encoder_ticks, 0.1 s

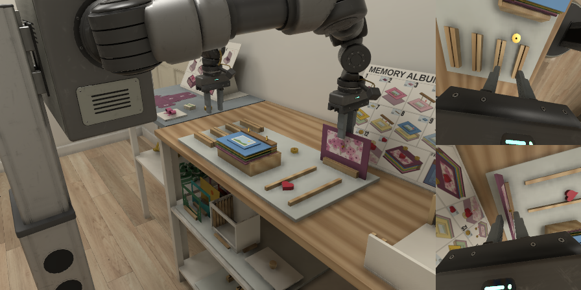R joints 97 17 -119 61 -69 19 46, 648 -248 129, 0 0 -100, -100 0 0, 23. L joints 100 23 -114 110 -68 2 85, 480 171 133, 0 0 -100, -100 1 0, 36. Torso joints 787. Base. Camera -115 -812 512, 47 78 -41, 84 -54 -5
3150,2243,689,2742,1268,2262,2569,23,3186,2314,757,3301,1269,2073,3013,36,787,0,0,2048

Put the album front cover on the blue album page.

3150,2242,688,2740,1268,2263,2568,0,3186,2314,757,3300,1269,2073,3013,36,787,0,0,2048
